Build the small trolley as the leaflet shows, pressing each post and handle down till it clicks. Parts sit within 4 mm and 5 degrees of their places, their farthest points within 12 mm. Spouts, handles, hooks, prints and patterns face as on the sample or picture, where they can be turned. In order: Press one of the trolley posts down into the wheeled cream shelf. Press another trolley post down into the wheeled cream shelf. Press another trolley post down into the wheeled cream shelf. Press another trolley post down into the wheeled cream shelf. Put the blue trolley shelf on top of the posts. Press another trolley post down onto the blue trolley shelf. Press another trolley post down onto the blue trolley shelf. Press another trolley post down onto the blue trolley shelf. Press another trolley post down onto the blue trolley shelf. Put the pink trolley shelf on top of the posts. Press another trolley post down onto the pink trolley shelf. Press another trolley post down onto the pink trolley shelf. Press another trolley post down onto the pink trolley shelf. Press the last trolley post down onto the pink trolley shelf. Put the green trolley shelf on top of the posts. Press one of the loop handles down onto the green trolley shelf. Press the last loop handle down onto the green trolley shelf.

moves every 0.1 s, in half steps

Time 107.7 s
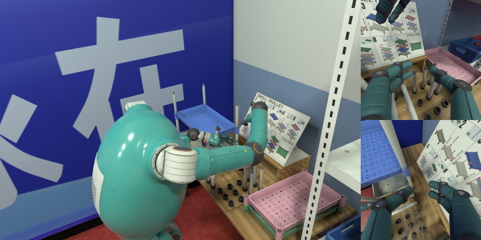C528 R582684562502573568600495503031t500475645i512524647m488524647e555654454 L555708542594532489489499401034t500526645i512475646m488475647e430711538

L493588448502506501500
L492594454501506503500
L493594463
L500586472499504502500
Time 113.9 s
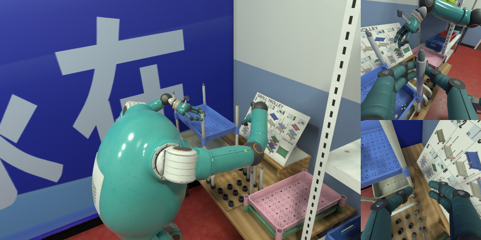C528 R582684562502573568600495503031t500475645i512524647m488524647e555654454 L513671566582536456452501412013t500515645i512486646m488485646e398676578

L500524500
L500516500
hold
hold
hold
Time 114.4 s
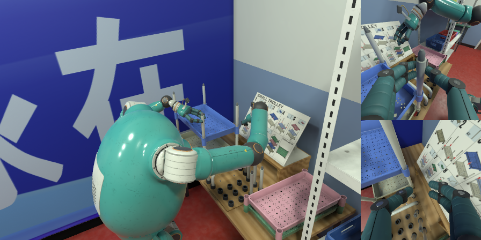C528 R582684562502573568600495503031t500475645i512524647m488524647e555654454 L513673566582536456452501412012t500515645i512486646m488485646e397678576

L500508500t500480490i500516493m500517493
L500516500499500502500t500468481i500526487m500527487
L502522501499500504500t500463475i500531483m500531483
L502524501m500531483
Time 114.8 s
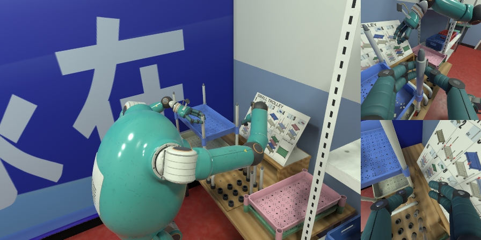C528 R582683562502573568600495503031t500475645i512524647m488524647e555654454 L514675566582536456452500412010t500513644i512486646m488486646e397678576

L502526501500500506500
Lt500464475
hold
L499524502499500504500
